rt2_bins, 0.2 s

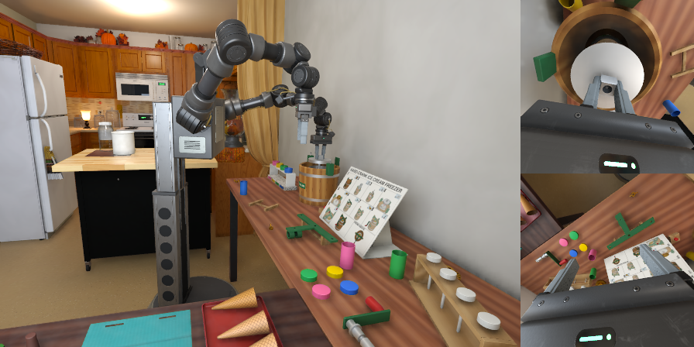R 494 -396 412, 0 0 -100, 0 100 0, 110. L 660 192 255, 0 0 -100, -96 -28 0, 25. Base. Camera 385 -1447 519, -3 97 -22, 100 4 3

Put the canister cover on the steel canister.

0 128 128 128 128 128 128 0 128 128 128 128 128 128 255 128 128 128
